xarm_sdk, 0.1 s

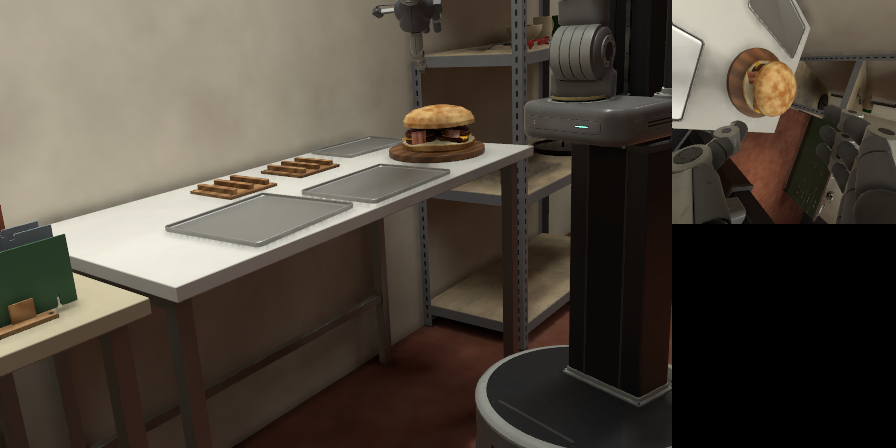R 208 -376 1172, -55 -49 -68, -51 -45 74, 99, tips 0 -62 176, 30 60 178, 0 60 178, -30 60 178. Base. Camera 1383 1096 1252, -49 -83 -28, -85 53 -8
arm.set_servo_cartesian([208.0, -376.3, 1172.1, 132.5, -0.1, -48.3])
arm.set_gripper_position(553)
arm.move_thumb(0.0, -62.1, 175.7)
arm.move_index(30.3, 60.1, 178.4)
arm.move_middle(0.0, 60.2, 178.4)
arm.move_ring(-30.3, 60.1, 178.1)
base.move(0.0, 0.0, 0.0)

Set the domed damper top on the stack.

finish()
